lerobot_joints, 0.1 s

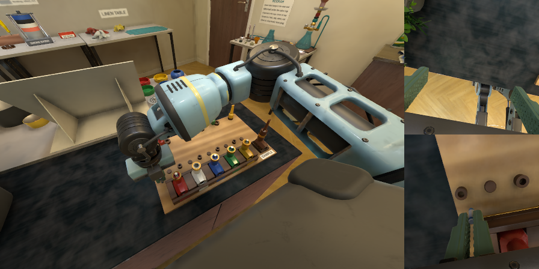R joints 132 15 -105 105 -87 75 -91, 450 -10 52, 0 0 -100, 0 -100 0, 7. L joints 153 58 -94 116 113 -101 60, 438 271 261, 0 0 -100, 0 -100 0, 110. Torso joints 277. Base. Head -29 48. Camera 222 -38 466, 59 -32 -74, -48 -88 0
{"right_j1.pos": 132.1, "right_j2.pos": 14.6, "right_j3.pos": -105.1, "right_j4.pos": 104.7, "right_j5.pos": -86.7, "right_j6.pos": 75.4, "right_j7.pos": -91.3, "right_grip.pos": 6, "left_j1.pos": 153.5, "left_j2.pos": 57.7, "left_j3.pos": -93.7, "left_j4.pos": 116.0, "left_j5.pos": 112.8, "left_j6.pos": -101.4, "left_j7.pos": 60.2, "left_grip.pos": 100, "t1.pos": 277.1, "forward.pos": 0.0, "left.pos": 0.0, "turn_left.pos": 0.0, "pan.pos": -28.9, "tilt.pos": 48.0}

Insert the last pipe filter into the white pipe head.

{"right_j1.pos": 136.2, "right_j2.pos": 15.8, "right_j3.pos": -103.2, "right_j4.pos": 106.0, "right_j5.pos": -82.3, "right_j6.pos": 77.4, "right_j7.pos": -92.0, "right_grip.pos": 6, "left_j1.pos": 153.4, "left_j2.pos": 57.6, "left_j3.pos": -93.7, "left_j4.pos": 116.1, "left_j5.pos": 112.8, "left_j6.pos": -101.3, "left_j7.pos": 60.3, "left_grip.pos": 100, "t1.pos": 277.4, "forward.pos": 0.0, "left.pos": 0.0, "turn_left.pos": 0.0, "pan.pos": -28.8, "tilt.pos": 48.0}
